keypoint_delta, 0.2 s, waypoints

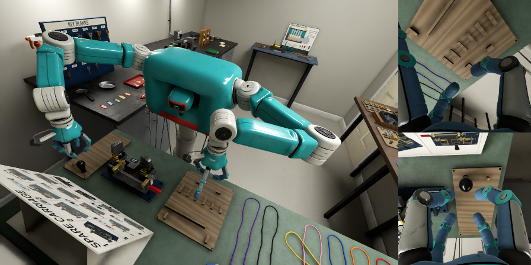R -381 528 460, 1 100 0, -30 0 95, 41, tips 0 -27 123, 28 0 123, 0 28 123, -28 0 123. L 100 491 370, 0 100 -1, -90 0 44, 27, tips 0 20 111, 95 0 110, 0 -20 111, -96 0 109. Base. Camera 661, 9 64 76, 99 -14 0

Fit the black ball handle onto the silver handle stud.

R498520500503500496497500504t500499500i500500500m500500500r500500500 L500500500505500497497500501t500500500i501500499m500500500r500500501
